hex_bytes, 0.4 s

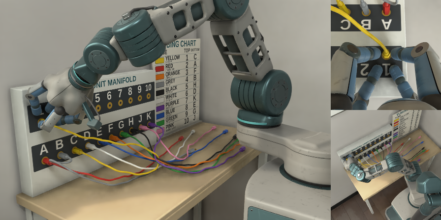R -281 186 759, -65 60 47, -76 -57 -32, 30, tips 0 -26 157, 25 0 157, 0 23 156, -22 0 156. Camera 1212, 0 23 97, 100 1 0

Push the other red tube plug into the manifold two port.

5EF5BC6448607A786BCC780080E7FD7E08007FF8007FC8018128007FE
